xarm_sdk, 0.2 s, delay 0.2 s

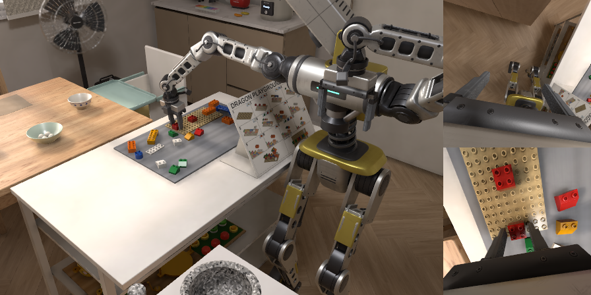R 79 -724 35, -14 0 -99, 2 100 0, 44. L 308 147 446, 0 0 -100, 0 -100 0, 110. Base. Camera 1193 533 924, -64 -57 -52, -66 75 -1
right.set_servo_cartesian([78.7, -723.5, 35.2, 179.9, -7.8, 178.9])
right.set_gripper_position(343)
left.set_servo_cartesian([308.5, 146.5, 445.7, 180.0, 0.0, 0.0])
left.set_gripper_position(850)
base.move(0.0, 0.0, 0.0)

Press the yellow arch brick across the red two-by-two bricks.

right.set_servo_cartesian([103.1, -726.8, 67.9, 179.0, -6.6, 185.1])
left.set_servo_cartesian([308.5, 146.6, 445.6, 180.0, 0.0, 0.0])
base.move(-0.2, 0.0, 0.0)
